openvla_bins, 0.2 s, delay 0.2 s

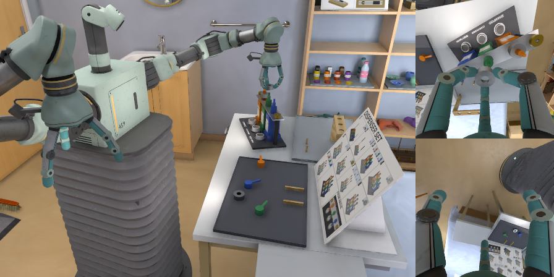R -270 43 703, 2 88 47, 38 -44 81, 142, tips 0 -82 147, 71 41 147, -71 41 147. L 270 -235 1486, 3 89 46, -18 -45 87, 34, tips 0 25 146, 21 -12 146, -22 -13 146. Base. Camera 1537, -2 -88 -47

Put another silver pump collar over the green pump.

128 128 128 128 128 128 255 128 128 128 128 128 128 128 128 128 128 128 128 128 128 128 33 128 128 128 128 128 128 128 128 128 128 128 128
